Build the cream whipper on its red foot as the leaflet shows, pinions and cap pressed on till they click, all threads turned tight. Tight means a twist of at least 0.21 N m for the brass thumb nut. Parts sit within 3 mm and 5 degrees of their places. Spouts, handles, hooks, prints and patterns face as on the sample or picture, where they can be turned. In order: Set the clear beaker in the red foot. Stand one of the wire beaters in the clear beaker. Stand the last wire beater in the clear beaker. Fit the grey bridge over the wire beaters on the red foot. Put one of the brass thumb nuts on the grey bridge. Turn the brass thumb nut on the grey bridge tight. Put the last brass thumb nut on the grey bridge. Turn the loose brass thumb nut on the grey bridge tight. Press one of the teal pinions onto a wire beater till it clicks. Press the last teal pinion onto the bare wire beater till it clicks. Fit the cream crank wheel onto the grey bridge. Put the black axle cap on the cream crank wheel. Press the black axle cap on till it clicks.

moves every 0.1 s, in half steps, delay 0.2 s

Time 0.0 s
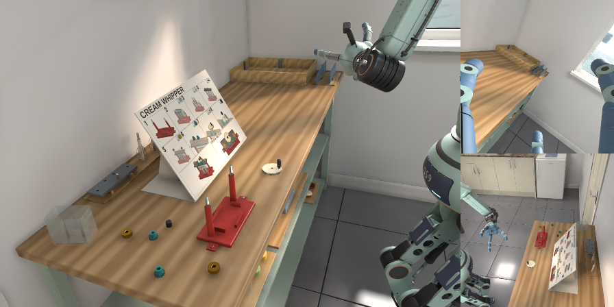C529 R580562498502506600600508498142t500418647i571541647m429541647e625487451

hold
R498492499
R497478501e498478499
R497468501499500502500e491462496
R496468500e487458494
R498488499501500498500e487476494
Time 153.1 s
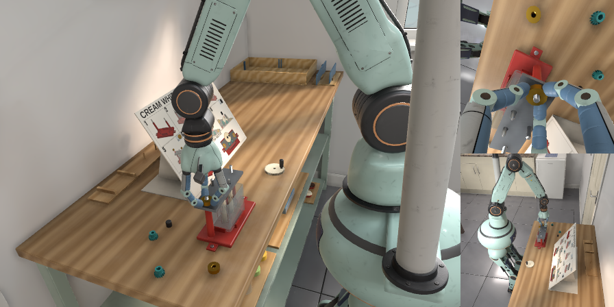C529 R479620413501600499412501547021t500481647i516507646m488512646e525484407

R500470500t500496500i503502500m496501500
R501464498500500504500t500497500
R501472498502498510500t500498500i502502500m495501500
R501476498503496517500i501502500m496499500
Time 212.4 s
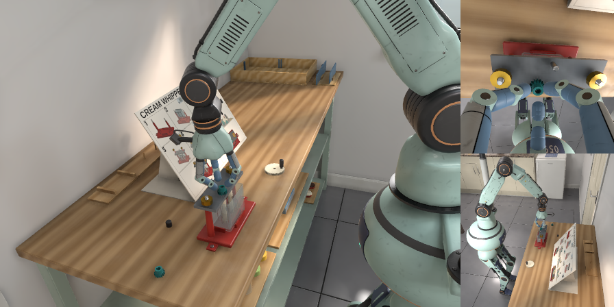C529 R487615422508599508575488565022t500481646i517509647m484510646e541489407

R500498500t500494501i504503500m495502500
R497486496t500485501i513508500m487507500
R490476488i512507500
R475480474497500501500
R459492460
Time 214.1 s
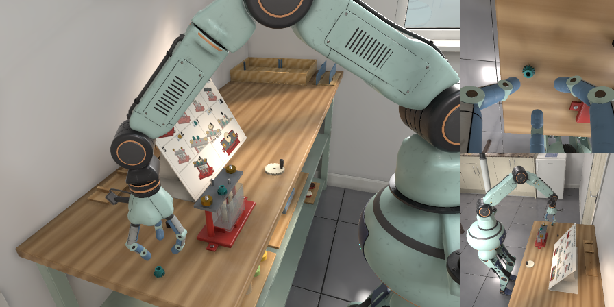C529 R453634388502600500574498567051t500466647i529517647m471517647e516514393

hold
hold
R500514500t500506500i496498500m504497500
R498528499
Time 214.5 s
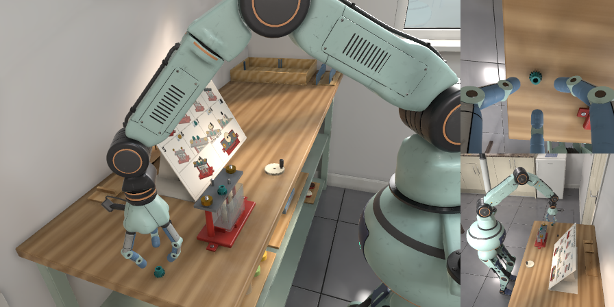C529 R452635387502600500574499567051t500466647i529517647m471517647e515514393

R496538498t500506500i496498500m504498500
R498542499t500506500i496498500m504498500
R499540497t500506500i496498500m504498500
R498530499t500506500i496497500m504498500
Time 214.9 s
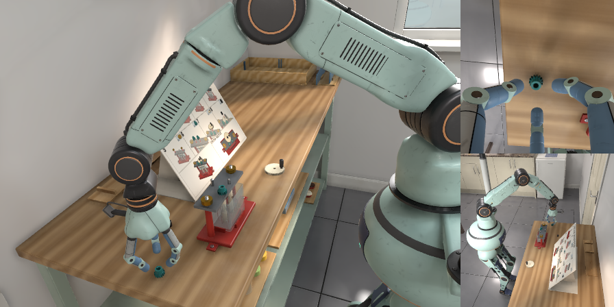C529 R452641386502600500574499567041t500473647i525515647m475514647e512519393

R500516500t500506500i496497500m504498500
Rt500506500i496497500m504498500
Rt500506500i496498500m504498500
Rt500506500i496498500m504497500
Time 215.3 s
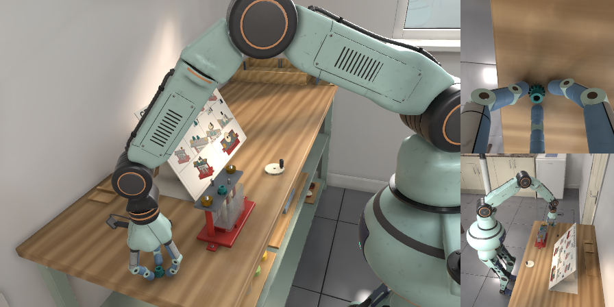C529 R452646386502600500574499567029t500481647i520512647m479512647e511522393

Rt500506500i495498500m504497500
Rt500506500i496498500m504497500
Rt500506500i495497500m505498500
Rt500502499i495497500m502499500
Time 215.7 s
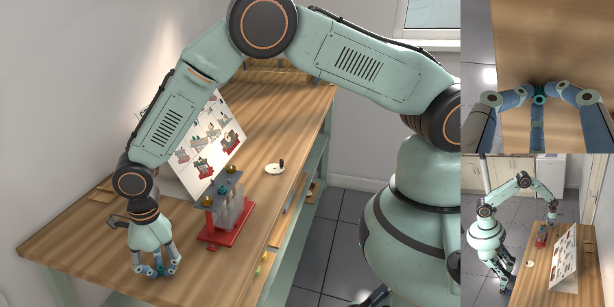C529 R452646386502600500574499567016t500488647i516509647m484509647e511522393

Rt500506496i493496496m508496496
Rt500506496i493496495m508495495
R500498500
R500484500
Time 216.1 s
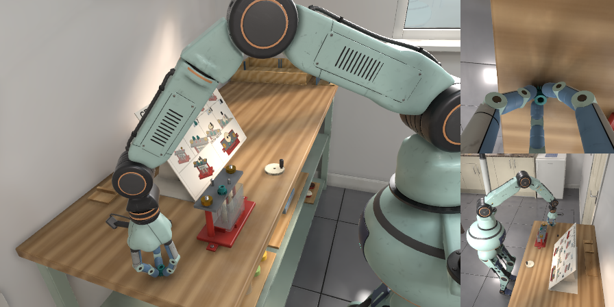C529 R452646386501600500574499567011t500492646i513507647m485508647e511522393

R503466504t500505498i492497497m508495496
R511446514t500506497i491496496m509495495
R523432527t500507497i490496495m510495495
R533426538t500507496i489495494m512494494
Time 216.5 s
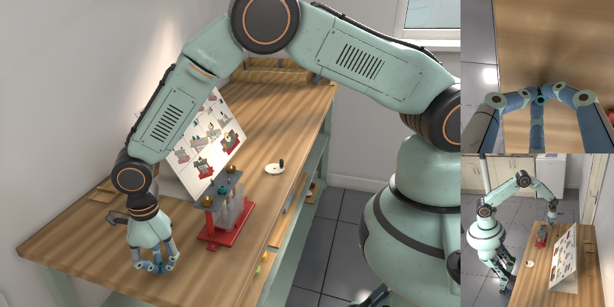C529 R452641387501600500574499567010t500492646i513507646m486507646e514516394

R542426547500498500500
R547428554i488495494m512495494
R550434558501498498500t500507497i486494493m513494493
R551440560t500507496i485494492m514494492
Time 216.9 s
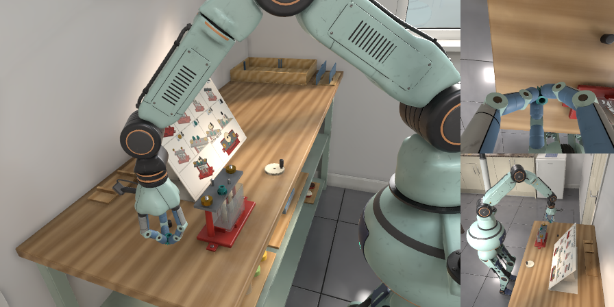C529 R460626396501600499574500567008t500494645i513507646m487507646e525502399

R554446562t500508496i484493491m516493492
R555454565t500509495i483493490m517493490
R560462569501498498500i482492489m518492490
R562474573t500509495i481492489m519492489
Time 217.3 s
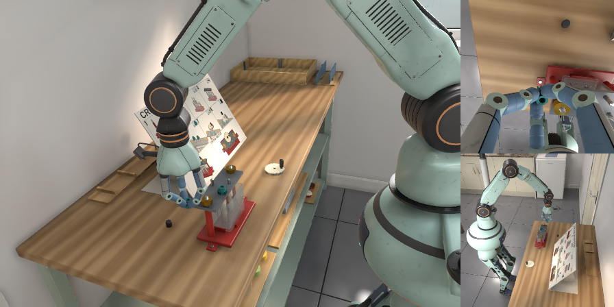C529 R471613409501600499573500568007t500495645i513507646m487506646e537492404

R564488574t500510494i480491488m520491488
R557506566
R552516559
R539518543i479492487m521492487
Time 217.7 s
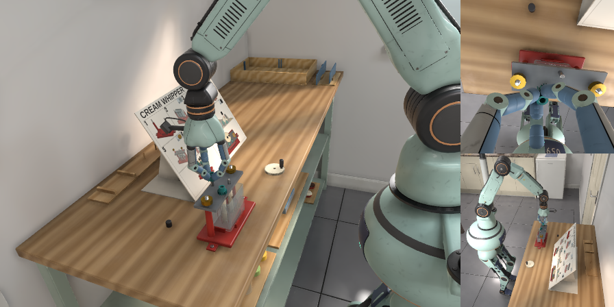C529 R485608424501600499573500568007t500495645i512507646m487506646e546486410

R526516528
R511510514
hold
hold
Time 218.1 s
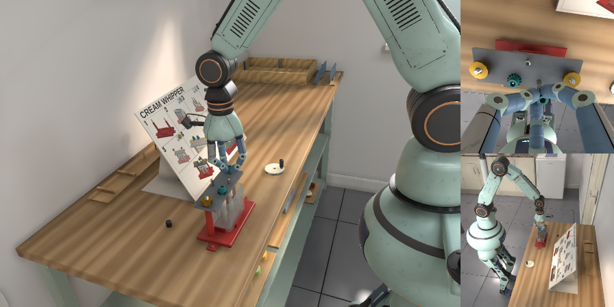C529 R492612433501600499573500568007t500495644i512507646m487507646e547486413

hold
R499502497t500509495m522493487
R495504496
R495506493
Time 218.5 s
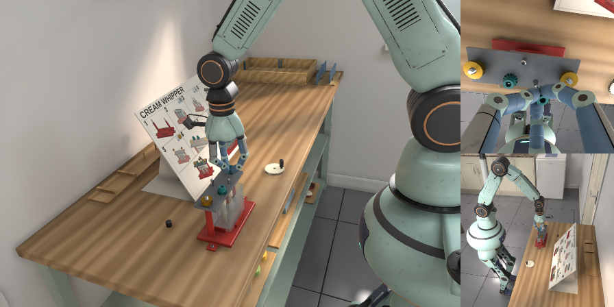C529 R492612433501600500573499568007t500495644i512507646m487507646e547486413

R495508493t500508495i478493487
R495510496
R495510496
R496510498
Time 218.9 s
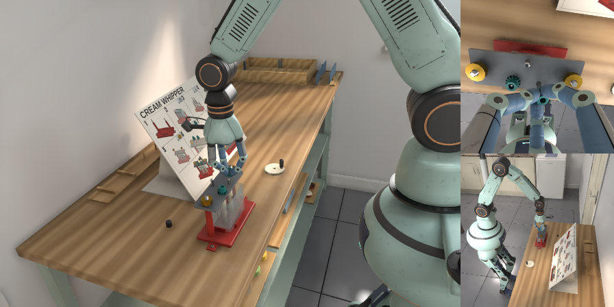C529 R491614431502600500573499569007t500495644i513507646m487507646e546487413

R498510499t500507496m522493487
R500512500
R500512500
R500512500
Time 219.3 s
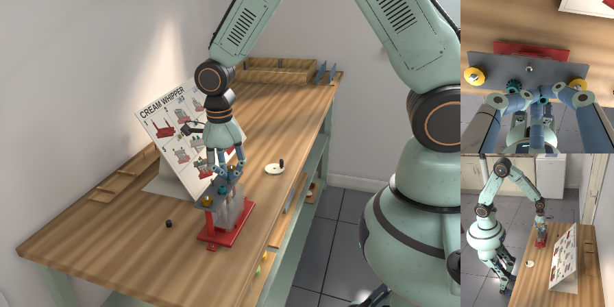C529 R491616431502600500573499568007t500495644i513507646m487507646e544488413

R500510500
R500512500
R500510500t500506497i478494487
hold
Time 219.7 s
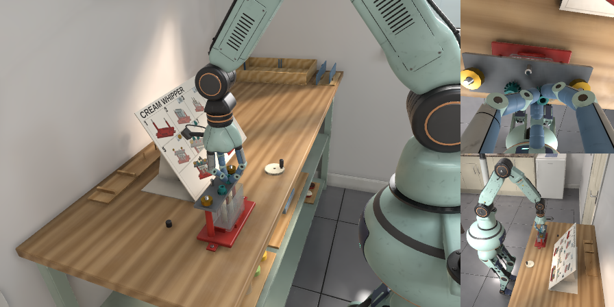C529 R491618431501600500573499568007t500495644i513507646m487507646e543489414

R500506500
Rt500512492i482490488m519490488
hold
Rt500512493
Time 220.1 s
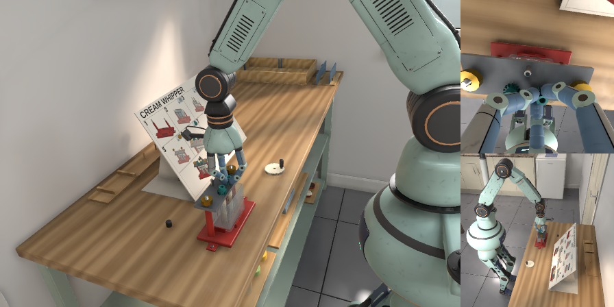C529 R491619431501600500573499568007t500495645i512507646m487507646e542490414

Rt500516490i476487483m525487483
R500508500t500518488i474486481m527486481
R500512500500500500500
R500518500
R500522500
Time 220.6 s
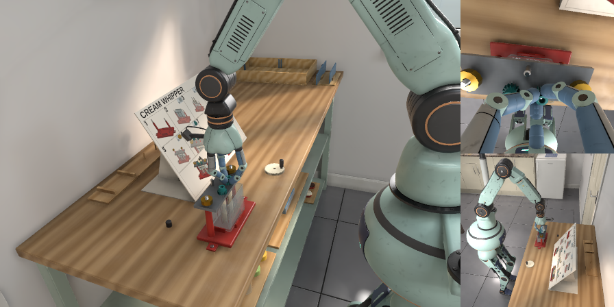C529 R491619431502600500573499568007t500495644i513507645m487506646e542490414

R500526500
R500532500
R501534498
R501536498
